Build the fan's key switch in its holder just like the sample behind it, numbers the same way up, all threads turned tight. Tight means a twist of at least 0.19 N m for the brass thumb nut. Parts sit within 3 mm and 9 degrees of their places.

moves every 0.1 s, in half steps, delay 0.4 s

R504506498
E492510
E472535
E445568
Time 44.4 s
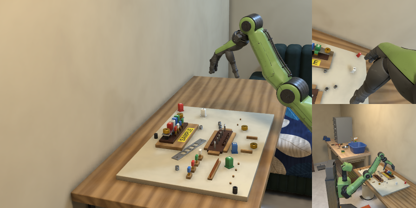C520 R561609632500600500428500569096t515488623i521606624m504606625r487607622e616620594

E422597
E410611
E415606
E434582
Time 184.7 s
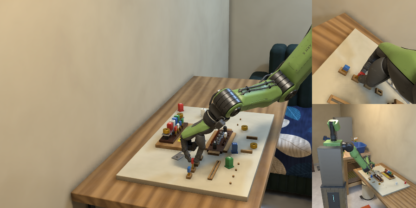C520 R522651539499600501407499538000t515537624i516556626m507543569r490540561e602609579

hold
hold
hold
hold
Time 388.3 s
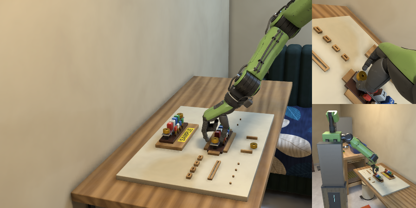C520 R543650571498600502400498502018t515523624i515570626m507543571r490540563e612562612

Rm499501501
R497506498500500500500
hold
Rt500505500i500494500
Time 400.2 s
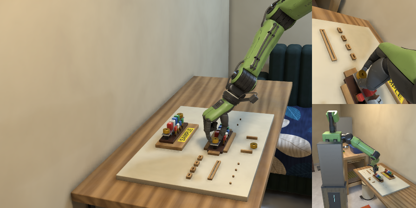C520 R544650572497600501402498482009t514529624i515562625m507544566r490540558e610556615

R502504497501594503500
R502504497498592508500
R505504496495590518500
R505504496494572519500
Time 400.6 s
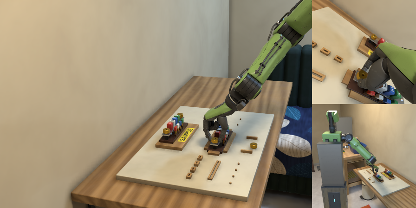C520 R544650572499600502413498549010t513529624i516562625m507545563r490542556e614571606

R502504497499538511500
Rt505512497i501489497r500501500
Rt505507498i500493498
Rt505506499i500495499m500500501r500500501
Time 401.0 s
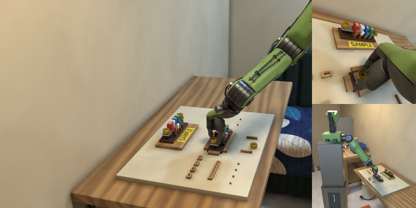C520 R544650572494600502464496593009t513529624i516563625m507545562r490542556e612582592

Rm500500502
Rt502507499r500499502
R501504494
hold
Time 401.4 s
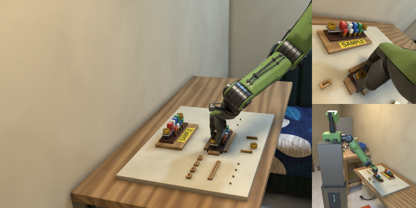C520 R544650572490599502480496598010t515529624i515563625m507545562r490543556e611583589

hold
Rt501505499
R502504497501490498500t500502499i500498499
R499504497502454488500t500499500i500501500
R496506495506418481500t500498500i500502500
R497506496507396483500t500497500i500503500
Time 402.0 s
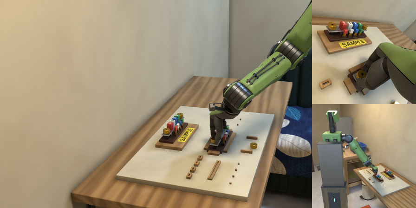C520 R544650572490599502480496598010t516529625i515564626m507545564r490542558e611583589

R499506497504390493500t500496500i500504500
R502506497499388497500t499496500i500504500m500498503r500499503
R502506497497388501500t499498500m500499504r500499505
R502506497497388501500m500500506r500499506
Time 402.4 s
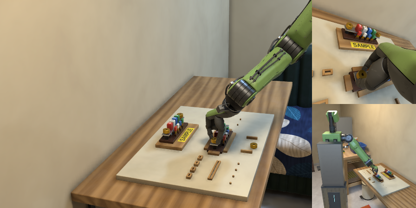C520 R544650572498600502442497581013t517527625i515566626m507545564r490542558e612580595

R504506497501388503500m500500506r500499505
R505504496514392508500m500500502
R503504495528402516500m499500502
R500504496522440514500m499500502r500500501
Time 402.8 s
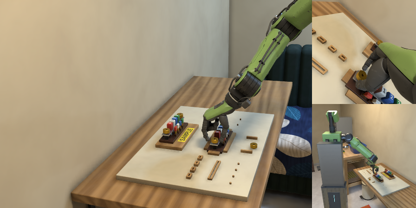C520 R544650572498600502401498511018t516524625i515570626m507544567r490541561e613564611

hold
Rm500500502
R496506500500500500500
hold
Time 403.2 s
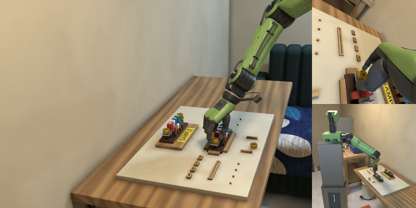C520 R544650571487599511420496441019t516523625i515570626m506544572r490540565e609553616

hold
hold
hold
hold
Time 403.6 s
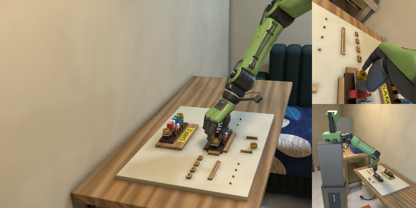C520 R544650572486598512422496438018t516523625i515570626m506543574r490540566e608553616

R497506498
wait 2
R495506497t499506500i500493500
hold
Rt499506500i500493500
Rt500505499i500497499
Ri501492498
R497506498498506499500t501513496i502484495m500500498r500500498
R494506499486534492500t502520493i503477492m500500497r500500497
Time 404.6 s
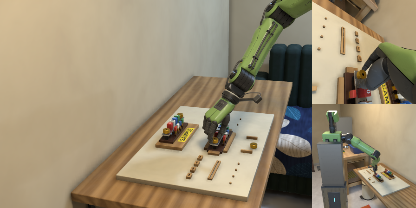C520 R544650572486598512422496438011t515528625i515566626m506544574r490540566e608553616

R495504502474564485500t503522492i504476491m500500497
R495504502477580487500t503522492m500500497r500500497
R496504500488586493500m500500497r500500497
R497504498497588498500m500500497
R499506497501590498500t503523492m500500497r500500497
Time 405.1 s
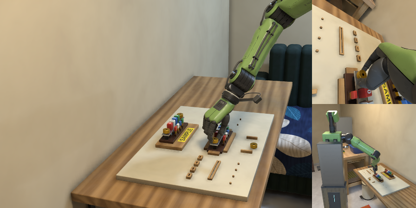C520 R544650572489599509416496446008t515530624i515563626m506544572r490540564e609554616

R499506497503590499500
R499506497503590499500m500500497r500501497
R501506498502590501500
R502506497501582503500t505523492m500500497r500501498
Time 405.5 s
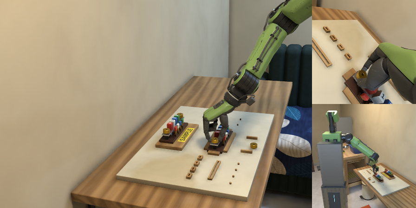C520 R544650572498600501400498506009t514529624i516562625m506544569r490540561e612561613

R502506497501552503500
hold
Rt508523493m500501499r500501499
hold
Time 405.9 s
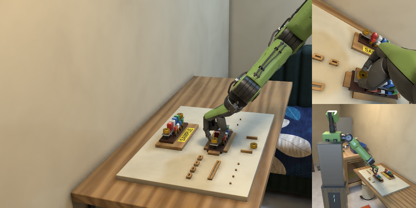C520 R544650572499600503426498567009t512530624i516562625m506544565r490541557e613575601

hold
Rt508523492i503479492
R503506495t508522493i502480493
R506506494
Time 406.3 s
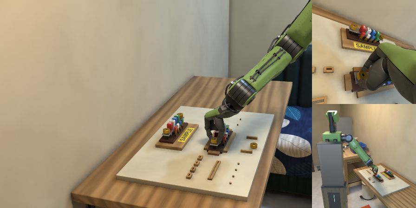C520 R544650572499600503443497582009t512530624i516562625m506544563r490542556e612579596

R503506495500502500500t508521493i503480493
Ri503480493
Rt506519494i503481494
R499506493
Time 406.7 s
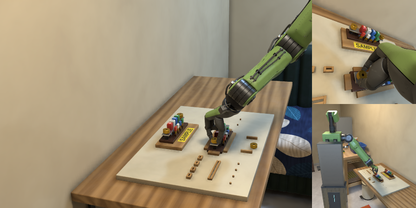C520 R544650572499600503442497582009t513530624i515563626m506545563r490543556e612579596

R499506493499510502500
R501506494497528505500t505518494i503482493
R501506494498540508500t505517495i503483494
R501506494496544511500t505516495
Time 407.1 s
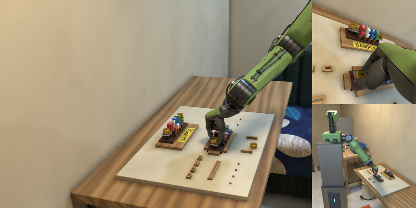C520 R544650572499600503443497582009t515530624i515563626m506545563r490543556e613579596

R501506494497536510500t506518494i503482494
R501506494499518506500t508519494i503481493
R498506495499506502500t508520494i503480493
hold
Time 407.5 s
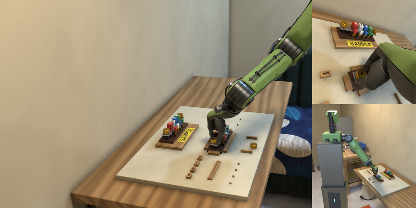C520 R545650572496600502461496592008t514531624i515562626m506545563r490543556e612581593

hold
Rt504510497i501490497
R498506495t500499500i500499500
Rt500498500i500501500
